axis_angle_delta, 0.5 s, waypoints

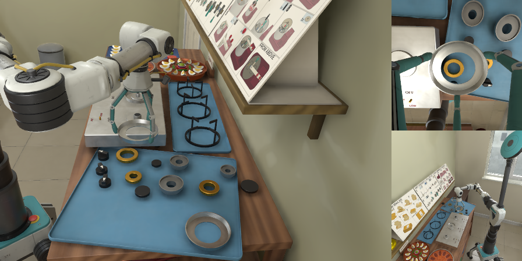R 369 -441 122, 0 0 -100, -90 -44 0, 122, tips 0 -64 199, 59 35 200, -59 35 200. Base. Camera -122 -1160 665, 61 59 -53, 72 -69 8

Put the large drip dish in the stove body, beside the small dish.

position: 8.2 11.5 -1.0; rotation: 0.42 0.85 0.30 0.1; gripper: 10.7; thumb: 0.0 1.6 0.0; index: -2.4 -1.3 0.0; middle: 2.4 -1.3 0.0
base: 0.0 -0.1 0.0
